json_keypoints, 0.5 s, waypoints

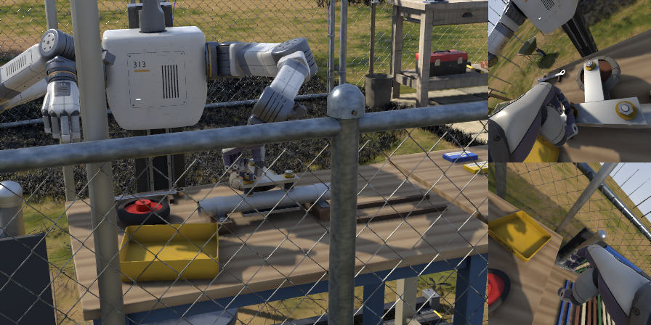R 604 -208 222, 0 0 -100, 100 -1 0, 48, tips 15 15 124, 24 78 125, 6 79 125, -10 40 66, -21 39 60. L 590 172 102, 0 1 -100, 84 55 1, 3, tips 17 -33 106, 18 -60 108, 6 -43 68, -10 -40 61, -21 -40 55. Base. Camera 2090 -86 651, -94 16 -31, 17 98 -2
{"right": {"points": [604.0, -208.4, 342.1, 569.8, -208.1, 222.1, 638.2, -208.7, 222.1], "thumb": [15.1, 15.1, 124.1], "index": [23.6, 78.2, 125.3], "middle": [6.0, 78.8, 125.1], "ring": [-10.1, 40.0, 66.4], "little": [-21.3, 39.0, 59.6]}, "left": {"points": [589.0, 171.2, 221.8, 599.2, 178.7, 101.9, 579.8, 166.1, 101.7], "thumb": [17.4, -33.4, 105.7], "index": [18.1, -59.9, 107.5], "middle": [6.2, -43.2, 68.4], "ring": [-9.9, -40.1, 61.3], "little": [-20.8, -39.7, 55.4]}, "base": [0.0, 0.0, 0.000]}

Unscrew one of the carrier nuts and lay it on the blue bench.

{"right": {"points": [604.2, -208.5, 341.4, 569.8, -208.3, 221.4, 638.4, -208.8, 221.4], "thumb": [15.3, 14.8, 124.2], "index": [23.6, 78.4, 125.3], "middle": [5.9, 78.8, 125.1], "ring": [-10.1, 40.1, 66.6], "little": [-20.6, 39.1, 59.7]}, "left": {"points": [591.4, 173.9, 222.3, 589.3, 184.7, 102.4, 593.7, 165.2, 102.2], "thumb": [18.7, -42.1, 101.6], "index": [19.7, -50.3, 103.2], "middle": [6.2, -43.3, 65.0], "ring": [-9.9, -41.0, 57.0], "little": [-21.3, -40.8, 52.3]}, "base": [0.0, 0.2, 0.000]}
